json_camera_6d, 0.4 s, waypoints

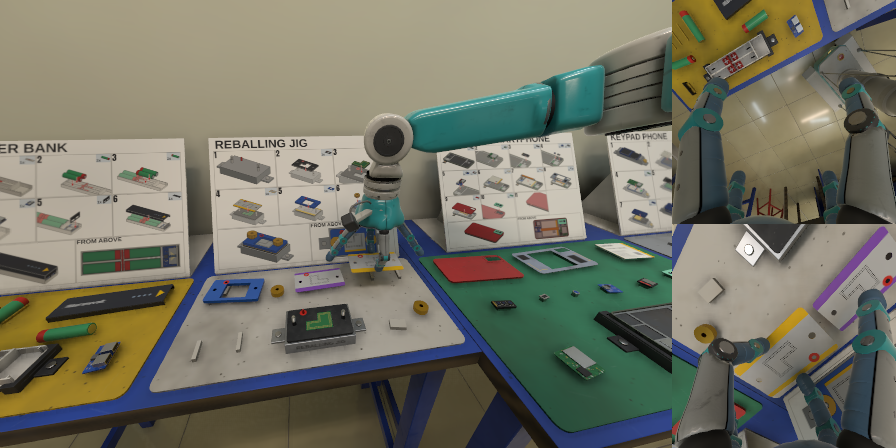R 75 63 431, 0 89 45, -10 -45 89, 42, tips 0 -28 123, 87 0 116, 0 28 122, -88 0 115. L -394 6 85, 0 90 44, 89 -21 41, 126, tips 0 73 123, 73 0 123, 0 -73 123, -73 0 123. Base. Camera 313, 0 -90 -45
{"right": {"position": [0.075, 0.063, 0.431], "rotation": [-0.995, 0.042, -0.087, -0.096, -0.449, 0.888], "gripper": 0.042, "thumb": [0.000, -0.028, 0.123], "index": [0.087, 0.000, 0.116], "middle": [0.000, 0.028, 0.122], "ring": [-0.088, 0.000, 0.115]}, "left": {"position": [-0.394, 0.006, 0.085], "rotation": [-0.462, -0.394, 0.795, 0.887, -0.205, 0.414], "gripper": 0.126, "thumb": [0.000, 0.073, 0.123], "index": [0.073, 0.000, 0.123], "middle": [0.000, -0.073, 0.123], "ring": [-0.073, 0.000, 0.123]}, "base": [0.000, 0.000, 0.000]}

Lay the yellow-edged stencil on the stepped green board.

{"right": {"position": [0.014, 0.088, 0.368], "rotation": [-0.992, 0.061, -0.110, -0.126, -0.447, 0.886], "gripper": 0.026, "thumb": [0.000, -0.025, 0.122], "index": [0.086, 0.000, 0.117], "middle": [0.000, 0.024, 0.121], "ring": [-0.086, 0.000, 0.117]}, "left": {"position": [-0.394, 0.007, 0.085], "rotation": [-0.462, -0.394, 0.794, 0.887, -0.206, 0.413], "gripper": 0.126, "thumb": [0.000, 0.073, 0.123], "index": [0.073, 0.000, 0.123], "middle": [0.000, -0.073, 0.123], "ring": [-0.073, 0.000, 0.123]}, "base": [0.000, 0.000, 0.000]}
